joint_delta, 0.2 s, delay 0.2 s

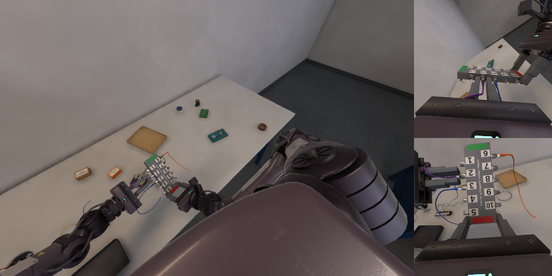R joints 30 48 -109 108 54 -27 56, 400 -83 175, 81 36 -45, 30 -93 -21, 60. L joints 66 41 -124 92 30 18 -156, 468 -14 253, 29 -93 -20, -77 -11 -63, 14. Torso joints 941. Camera 116 -46 846, 50 -38 -78, -60 -80 0

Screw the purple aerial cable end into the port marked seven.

R498499499499506504497490 L497500501497504503498486
